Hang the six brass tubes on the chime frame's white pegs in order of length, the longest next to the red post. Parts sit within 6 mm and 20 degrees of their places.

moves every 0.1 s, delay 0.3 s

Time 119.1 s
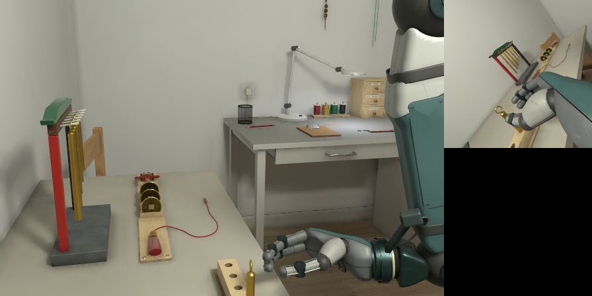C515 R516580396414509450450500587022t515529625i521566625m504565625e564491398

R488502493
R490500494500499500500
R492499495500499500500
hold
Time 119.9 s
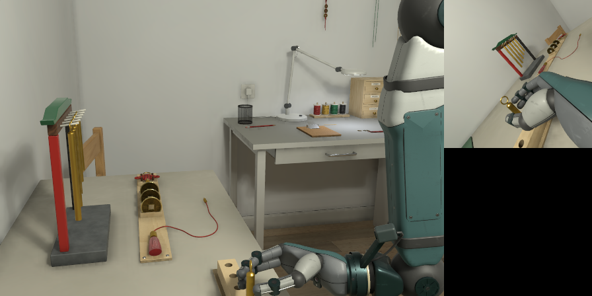C515 R508583391416509447447500585022t515529625i521566625m504565625e564493395

Rt500506500i500494500m500495500
Rt500505500i500494500m500494500
Rt500505500i500494500m500494500
Rt500500499i500496500m500499500
Rt501505498i499498499m500499499
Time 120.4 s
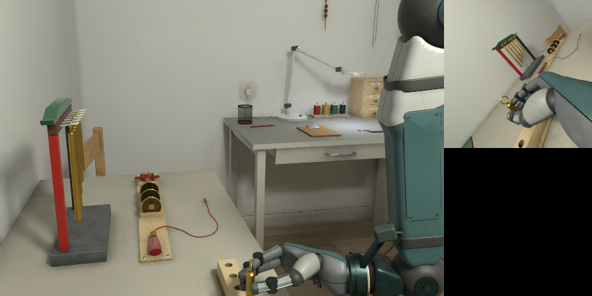C515 R508583391416509447447500585010t515534625i521560626m504560626e564493395

Rt501510497i499496498m500498498
Rt501511497
Ri500495498m500497498
hold
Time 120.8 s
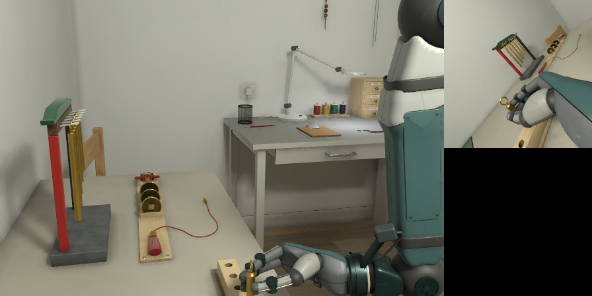C515 R508583391416509447447500585008t515535624i521558626m504558626e564493395

Rt501508498
hold
R500495500
R500486501
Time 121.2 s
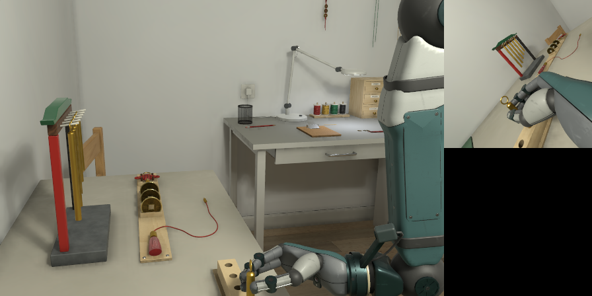C515 R508583391416509447447500585008t515536624i521558625m504558625e564493395

R499478501
R499473500
R496468498
R491463496500499500500
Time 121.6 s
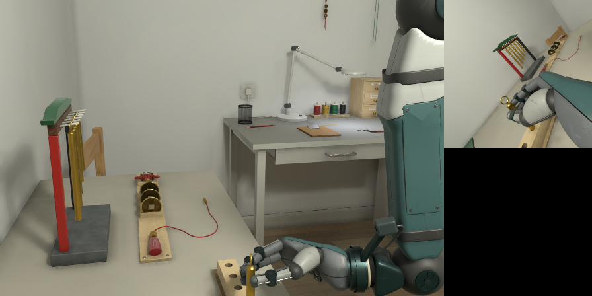C515 R508578392416509447447500585008t515535625i521558625m504558625e563488395

R486459494
R484457493500498500500
R480458491500498500500
R474460489500498500500
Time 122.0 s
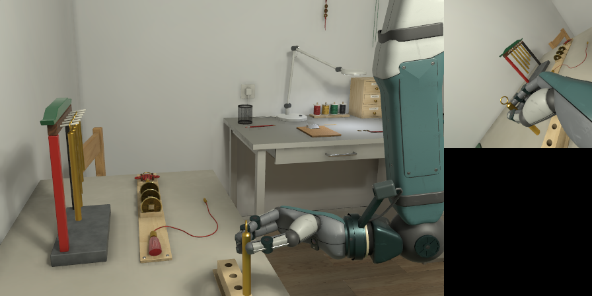C515 R505564391416509446446501584008t515535625i521558625m504558625e560473395

R466468486500497501500
R457478483500496501500
R450489481500496500500
R447495480500496500500
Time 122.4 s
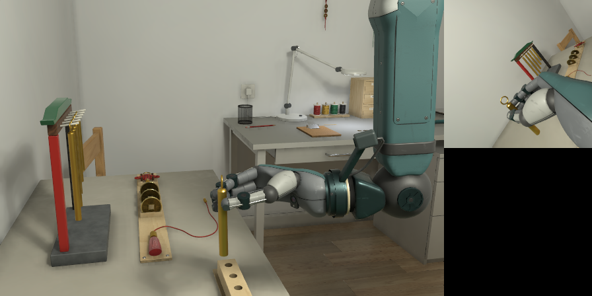C515 R494548387418509444443500582008t515535625i521558625m504558625e560458392

R448499480500497500500
R450500481500497500500
R458500485500498499500
R468501489500498499500
